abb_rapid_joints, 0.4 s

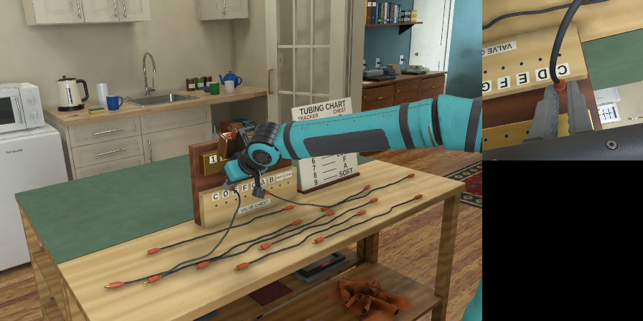R joints 40 -12 114 -29 35 40, 500 -446 156, 35 -66 -67, 88 47 0, 11. Base. Camera 610 638 568, -13 -95 -30, -99 14 -4
MoveAbsJ [39.7,-11.9,114.4,-29.2,35.0,40.0], vmax, fine, tool0;
g_MoveTo 11.2;
Set_base [0.0,0.0,0.0];

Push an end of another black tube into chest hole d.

MoveAbsJ [45.2,-8.0,119.4,-30.6,25.0,39.7], vmax, fine, tool0;
g_MoveTo 0.3;
Set_base [0.0,0.1,0.0];
